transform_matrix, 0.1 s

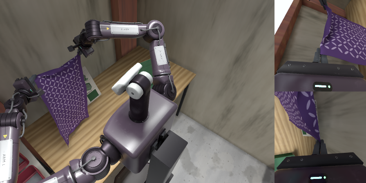R 600 -134 1415, 62 0 -79, 79 0 62, 2. L 595 145 1432, 68 -71 -19, -26 0 -97, 2. Base. Camera -177 302 2073, 40 -50 -77, -77 -64 1
right matrix: 0.005 0.786 0.618 0.600 1.000 -0.003 -0.004 -0.134 -0.001 0.618 -0.786 1.415; gripper: 0.002
left matrix: -0.681 -0.261 0.685 0.595 -0.709 0.000 -0.705 0.145 0.184 -0.965 -0.185 1.432; gripper: 0.002
base: 0.000 0.000 0.000

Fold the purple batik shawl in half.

right matrix: 0.005 0.786 0.618 0.600 1.000 -0.002 -0.005 -0.134 -0.002 0.618 -0.786 1.415; gripper: 0.004
left matrix: -0.681 -0.261 0.685 0.595 -0.709 -0.001 -0.705 0.145 0.184 -0.965 -0.184 1.432; gripper: 0.000
